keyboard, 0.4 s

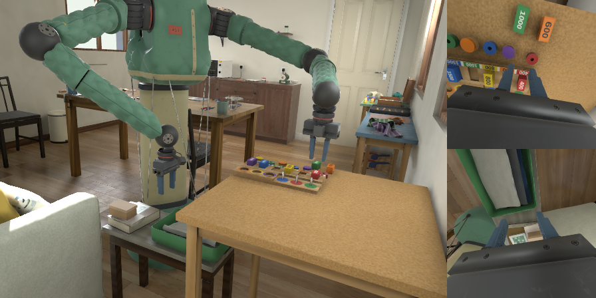R -195 511 1174, 0 100 0, -46 0 -89, 60. L 336 319 1057, 0 100 0, 86 0 -50, 31. Base. Camera 1151, 1 28 96, 100 -5 0

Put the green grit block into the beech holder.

L> d13 w44 e3
